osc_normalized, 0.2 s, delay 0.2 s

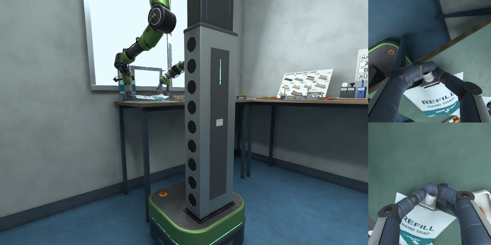R 517 -91 869, 10 21 -97, -34 -91 -23, 4, tips 0 -13 145, 12 1 142, -12 16 146. L 402 212 864, 21 -21 -95, 82 -50 29, 2, tips 0 11 143, 12 1 140, -12 -17 147. Base. Camera -779 665 864, 79 -59 -15, -60 -80 -1

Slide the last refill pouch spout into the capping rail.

[-0.010, -0.044, 0.171, -0.007, -0.203, -0.002, 1.00, 0.000, 0.000, 0.000, 0.000, 0.000, 0.000, 0.000, 0.000, 0.000, 0.047, -0.054, 0.142, 0.083, -0.165, -0.056, 1.00, 0.000, 0.000, 0.000, 0.000, 0.000, 0.000, 0.000, 0.000, 0.000, 0.000, 0.000, 0.000]
